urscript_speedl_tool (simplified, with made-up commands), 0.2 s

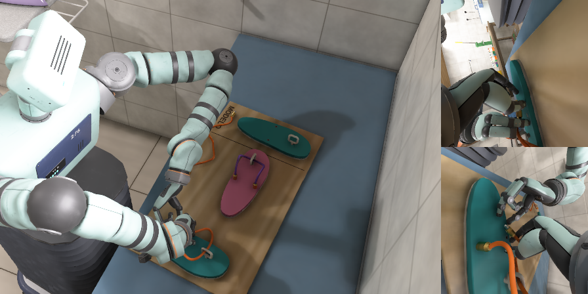R -44 1036 539, 35 94 2, -1 -1 100, 3, tips 12 28 104, 13 50 105, 6 37 62. L -93 1038 568, 37 64 -68, 88 0 47, 9, tips 13 -24 104, 13 -54 105, 5 -36 63. Base. Camera 1874, 2 78 63, 100 -3 0

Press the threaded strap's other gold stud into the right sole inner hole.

right: speedl(in_tool([-0.006, -0.001, 0.001, 0.03, 0.58, -0.01]), a=5)
right: rq_move(255)
right: set_thumb([0.000, 0.064, -0.016])
right: set_index([0.013, -0.069, -0.019])
right: set_middle([0.000, 0.001, -0.013])
left: speedl(in_tool([0.000, 0.000, 0.000, 0.00, 0.00, 0.00]), a=5)
left: rq_move(228)
left: set_thumb([0.000, 0.000, 0.000])
left: set_index([0.000, 0.000, 0.000])
left: set_middle([0.000, 0.000, 0.000])
set_base([0.000, 0.000, 0.00])
